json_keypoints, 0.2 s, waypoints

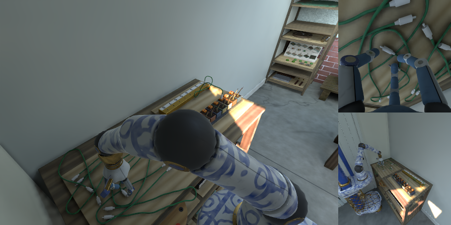R 501 209 886, 6 0 -100, 99 9 6, 36, tips 0 -47 146, 13 8 146, -13 7 147. Base. Camera 95 332 1537, 56 -54 -63, -72 -70 -3
{"arm": {"points": [493.8, 208.5, 1005.8, 473.1, 206.4, 884.4, 528.4, 211.2, 887.6], "thumb": [0.0, -46.7, 146.5], "index": [13.4, 7.7, 146.5], "middle": [-13.3, 7.4, 146.7]}, "base": [0.0, 0.0, 0.000]}

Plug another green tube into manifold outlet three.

{"arm": {"points": [498.6, 214.3, 1002.6, 477.6, 212.9, 881.3, 531.8, 213.9, 884.1], "thumb": [0.0, -46.7, 146.4], "index": [13.4, 7.7, 146.4], "middle": [-13.8, 8.0, 146.1]}, "base": [0.0, 0.5, 0.000]}
